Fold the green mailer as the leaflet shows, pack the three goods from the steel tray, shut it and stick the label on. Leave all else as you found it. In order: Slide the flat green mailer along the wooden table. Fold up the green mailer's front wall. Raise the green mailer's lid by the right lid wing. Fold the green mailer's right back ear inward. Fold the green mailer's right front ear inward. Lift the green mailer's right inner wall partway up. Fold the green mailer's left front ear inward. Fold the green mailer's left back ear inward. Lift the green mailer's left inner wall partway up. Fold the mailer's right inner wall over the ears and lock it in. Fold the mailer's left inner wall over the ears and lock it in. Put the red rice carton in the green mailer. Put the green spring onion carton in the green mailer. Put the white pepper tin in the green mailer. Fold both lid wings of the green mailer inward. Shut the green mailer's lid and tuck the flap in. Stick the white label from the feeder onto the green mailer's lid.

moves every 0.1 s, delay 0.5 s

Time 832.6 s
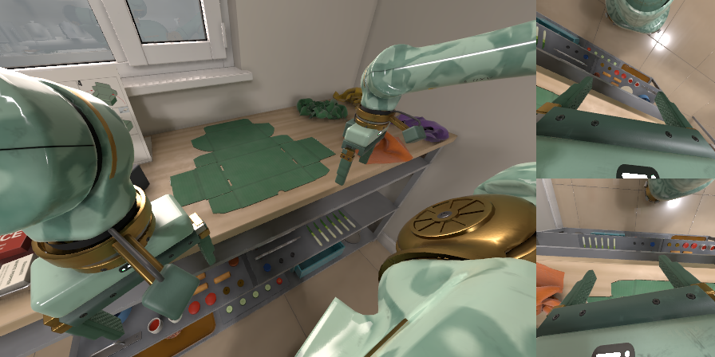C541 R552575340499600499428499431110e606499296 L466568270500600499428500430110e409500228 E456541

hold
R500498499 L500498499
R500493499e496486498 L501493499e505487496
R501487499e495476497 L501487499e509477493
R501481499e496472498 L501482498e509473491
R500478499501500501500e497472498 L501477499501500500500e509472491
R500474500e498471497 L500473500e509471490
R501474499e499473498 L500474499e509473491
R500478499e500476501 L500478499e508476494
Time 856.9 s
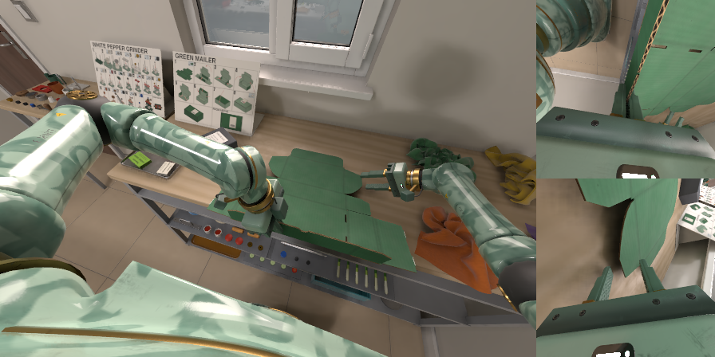C551 R583630352435562544444422527047e603580258 L506609296535594495530494595003e420548322 E517552

R481499508
R481499508500500500497
R481499508
R482497507500500500472
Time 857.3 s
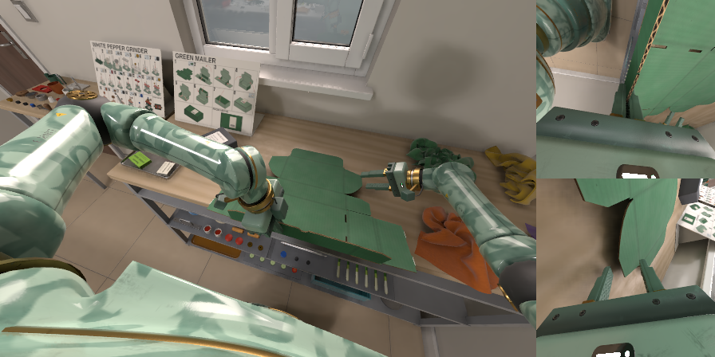C551 R582630353435562544444422527047e603580259 L506609296535594495530494595003e419548322 E517552

R489493505
R496490502500500500482
R500490500
R502492500
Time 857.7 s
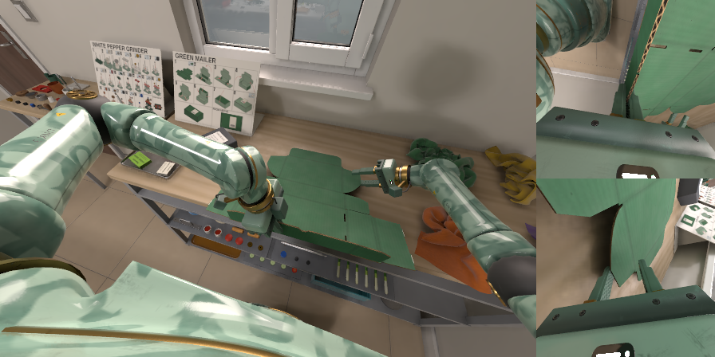C551 R575630356435562544444422527045e601581260 L506609296534594495529494596003e420548322 E517552

R501495500
hold
hold
R505493493504500499500 L500504498500502500500
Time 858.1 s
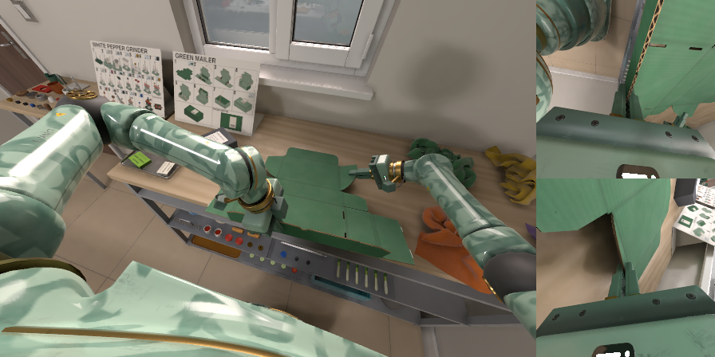C551 R572626358435562544444422527002e600580261 L506609297535594496528494596003e420548322 E517552

R509487487509499497500 L500510498502502500500
R508483485517498494500e523508465 L500519498504502499500
R504481486524497491500 L500526500506501499500
R500480487528497491500 L499527502506499499500
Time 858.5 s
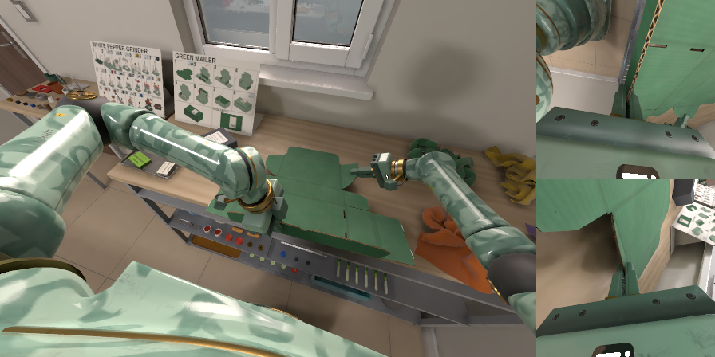C551 R572625358435562544444422527002e601580261 L506609297535594496528494596003e419548322 E517552

R497479487529496492500 L500524504506498499500
R495480484529496491500 L501521505506498499500
R494481480529495491500 L501519506506498499500
R492480477529494490500 L502514508507498498500
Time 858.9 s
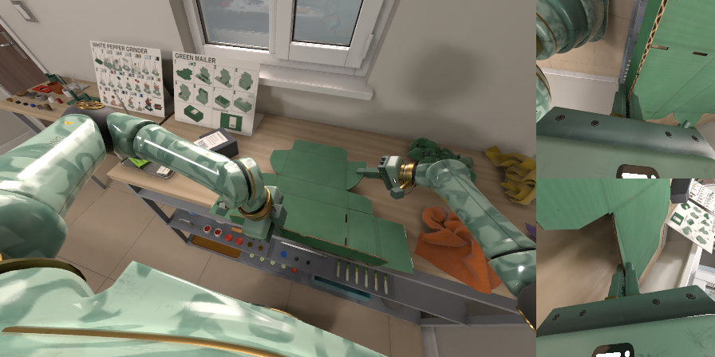C551 R575618353441554560438422509002e610584247 L506617296537593499531489594003e419555321 E517552

R491481476528492490500 L503510510507498498500
R491485475525488489500 L504506512508498497500
R492489476521484487500 L505504513509498496500
R493493480515479485500 L505501514510497496500
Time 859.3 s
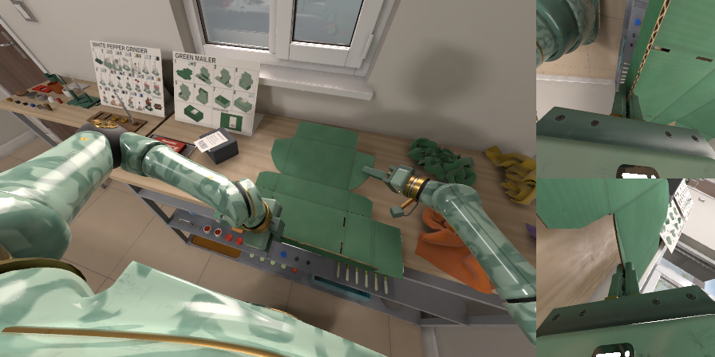C551 R574610348444533576431431479002e610590235 L506626296538592504531483593003e419561319 E517552

R495497483510476482500 L504500514511497496500
R497500486508476479500 L503499513511498497500
R497502487508477477500 L503499512510498497500
R497503487508479476500 L502500510510497498500
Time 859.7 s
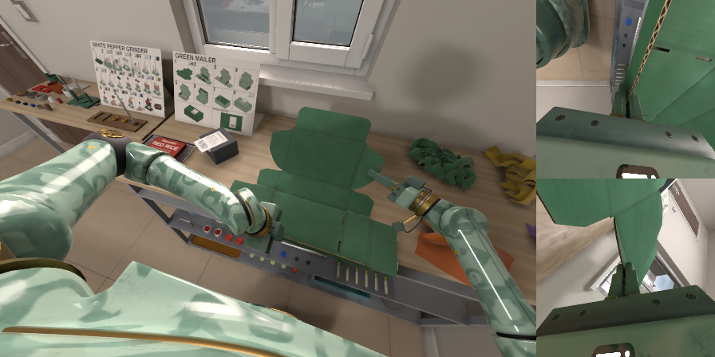C551 R572602339439509578427456448003e603599223 L507631300540591512531474591003e419565317 E517552

R498504488509480477500 L502501509510498498500
R499504489510481477500 L502500508509498498500
R498505490511481477500 L501500508508498498500
R497506491512482476500 L501500507508498498500
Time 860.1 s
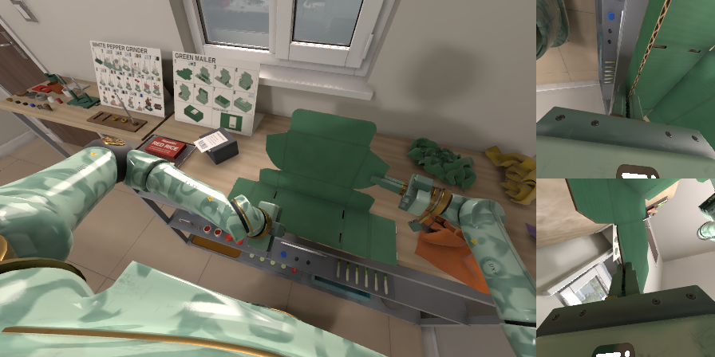C551 R570600332419515557441486420002e605597226 L509632305546586524529460587003e418568315 E517552

R497506491513484476500 L501500506508498498500
R497506489514485476500 L501501505507498499500
R496507487515486476500 L500501504506498500500
R495509487516488476500 L500500503505498500500
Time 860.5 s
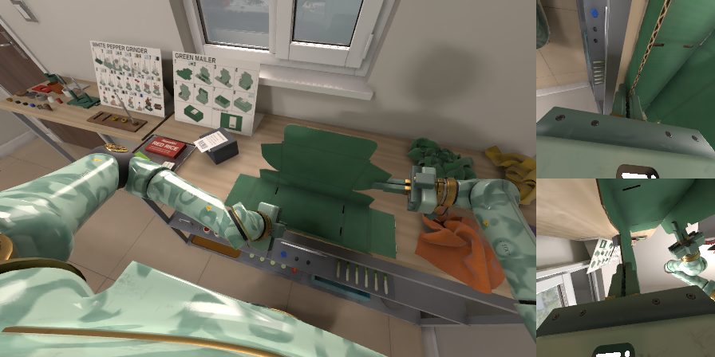C551 R570602327414535538466516407003e610591233 L510632308549580535527448581003e418571314 E517552

R494510487516490476500 L500500503505498499500
R494509488514492479500 L500501503505498499500
R495508491512494482500 L499501502504498500500
R498505495507498489500 L499500502
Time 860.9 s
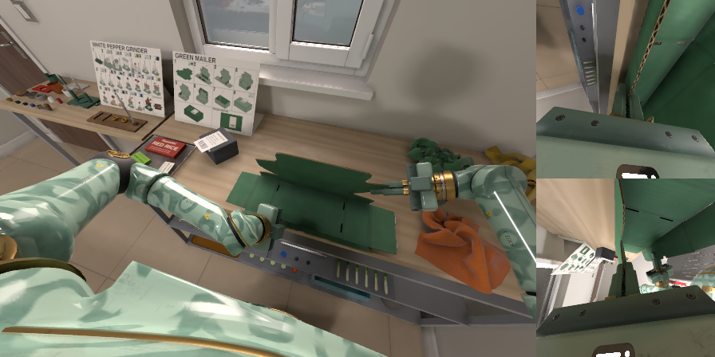C551 R568605323421555528499544410003e612588236 L511632310551574542525440576003e417574312 E517552

R501501499501502496510 L500500502500498501500
R504497505494506504504 L500499502498498502500
R506494510489511511494 L501499500495499502500
R508491514484516516500 L501497502492499502500
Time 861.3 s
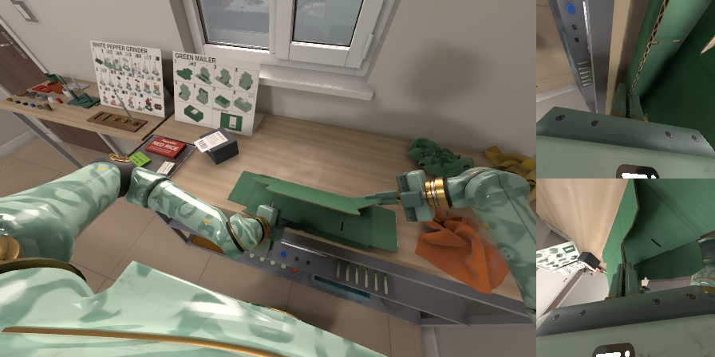C551 R566609318438571534531562428002e612590229 L511633311553570547524434572003e417576311 E517552

R509490516481519519505 L500497502491499502500
R509490519480520518500 L500497503490499502500e503485508
R509490522479521517505 L500498503489499503500
R510491525478521515500 L501498503489499503500
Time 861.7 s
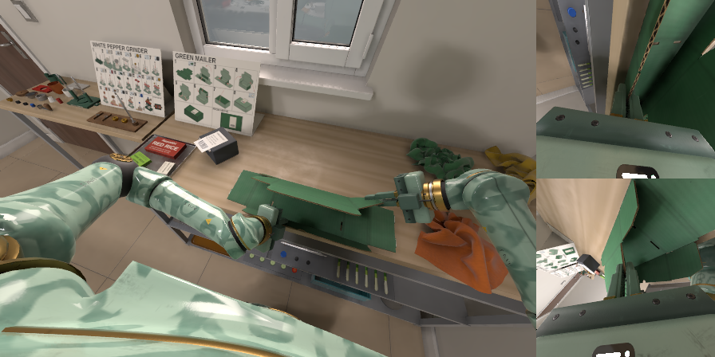C551 R567608320437569535521559422006e613589230 L511633312551573545525437574003e418575312 E517552

R510494526476521513504 L501498503490500503500
R511496529474520511500 L501498502490500503500
R513496530473517509504 L501498502490499502500
R521491524475513507500 L501498501492499502500
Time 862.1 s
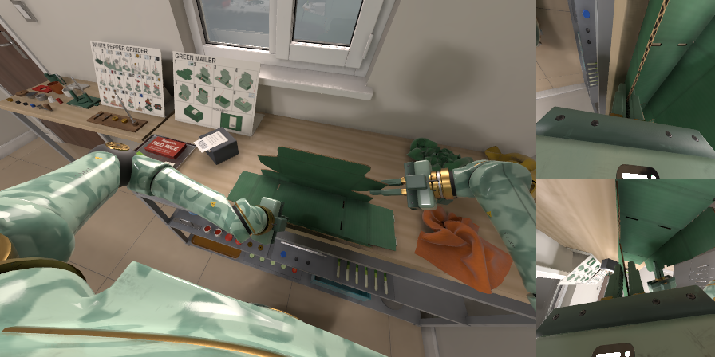C551 R570605327430562535487537408016e613587235 L512632313547580536527448581003e419571315 E517552

R527486517479509505500 L500499501495500501500
R525483507488506503500 L500499500498500500500
R519484500495503501500 L500499500499499500500
R511491497
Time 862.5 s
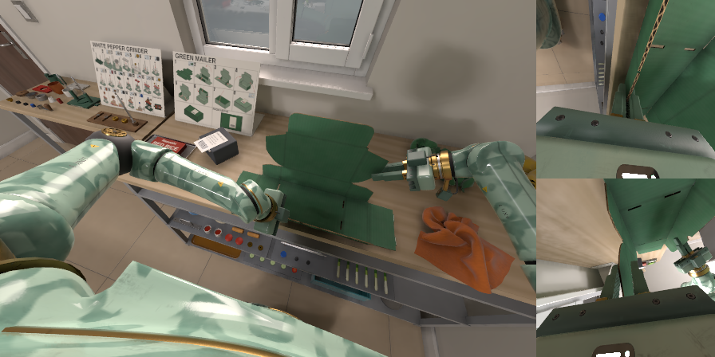C551 R575603339429562532456496410024e613581246 L512632314543587523529463588003e421565318 E517552

hold
hold
hold
R507506497500500500492
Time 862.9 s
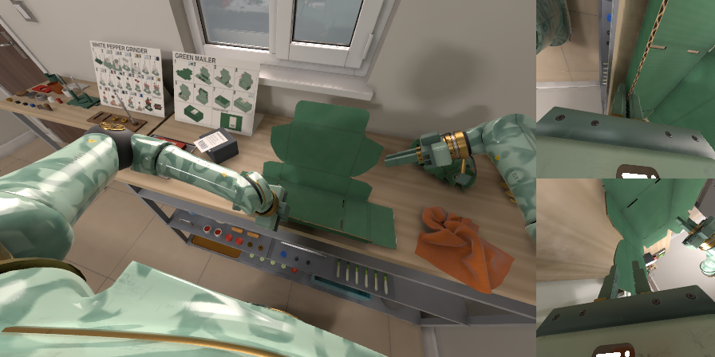C551 R585597345428565525446471421024e611569259 L512631315542589517529469591003e421562319 E517552

R514514495499502500485
R514521497495510500500
R510525500491520501500
R503525504487527502500
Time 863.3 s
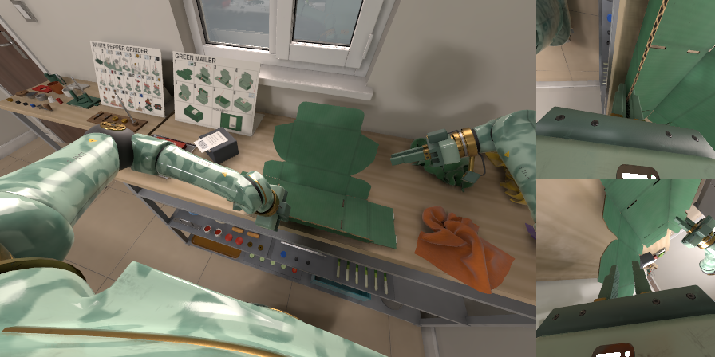C551 R587596345428565524446470421024e612567260 L512631315541589517529469591003e422562319 E517552

R498523506485530502500
R495521507485531501500
R495521507485532501492
R496521506486532502500
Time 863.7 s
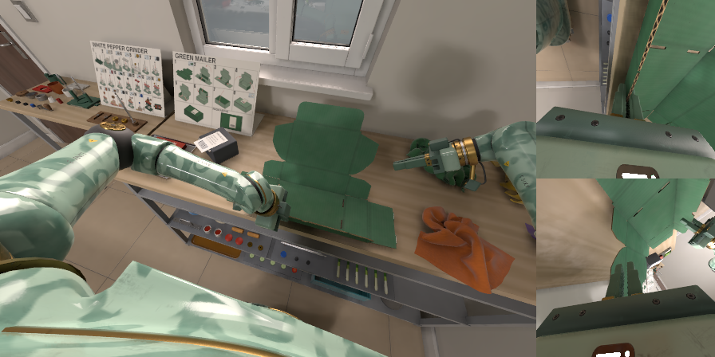C551 R592603344431566528438466429008e612569258 L512631315541589517529469591003e422562319 E517552

R495521505486531502500
R493523505488526502500
R490524507490520501500
R485526508494512501500
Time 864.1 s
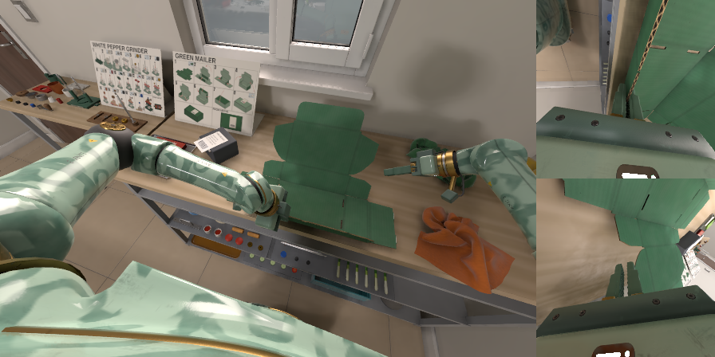C551 R591613346445573542416453472008e614574251 L512631315541589517529469591003e422562319 E517552

R483525507
R484513496501501502500
R487498484502500503500
R490491474502500504500
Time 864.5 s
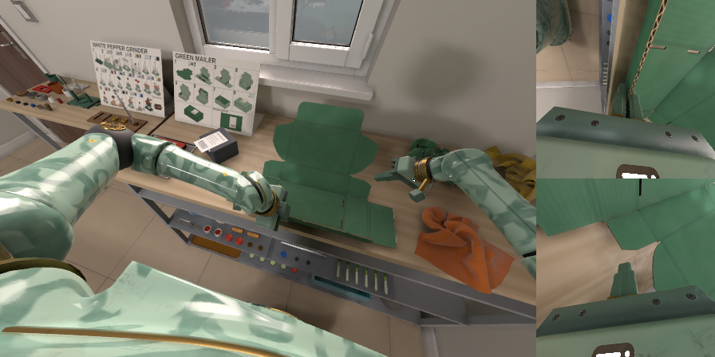C551 R588624350464581546416450521000e613576251 L512631315541589517529469591003e422562319 E517552

R491490469501500504500
R489494467501501498500
R486498469502502490500
R480498475501502485500
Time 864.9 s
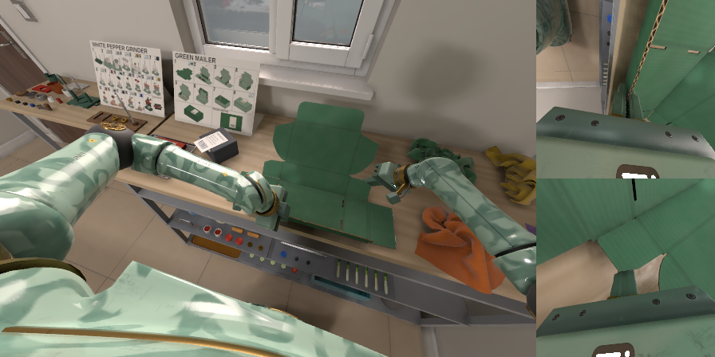C551 R582630350464580547418448526000e609580252 L512631315541590517529470591003e422562319 E517552

R475496484501502482500e494507502
R472493497501502483500
R471491508501502486500
R473493518501501490500
